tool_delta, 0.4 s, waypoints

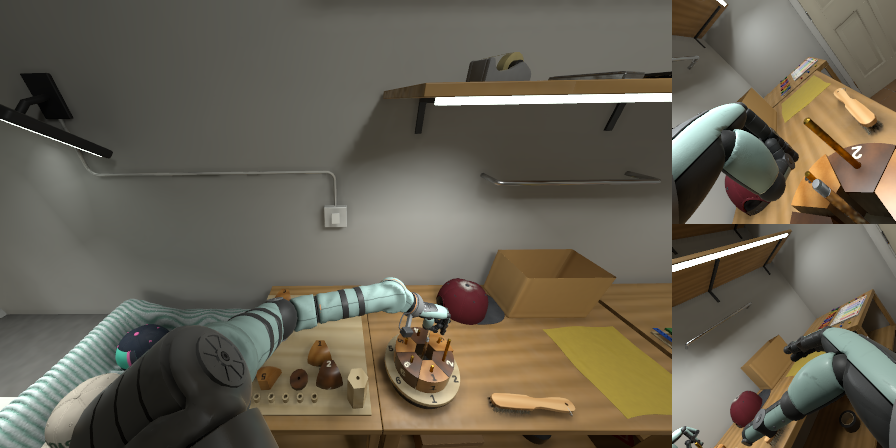R 419 463 -70, -25 2 97, 97 -6 25, 81, tips 13 -10 103, 18 89 104, 3 90 105. L 287 573 405, 34 94 -6, -94 34 -10, 0, tips 18 -37 68, 14 -41 105, 5 -36 63. Base. Head 46 28. Camera 1538, -1 48 88, 100 2 0

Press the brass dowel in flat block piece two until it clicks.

R501497497500500500500t500500500i500500500 L538492462504484455501t500500500i500500500m500500500 B500500500 E500500
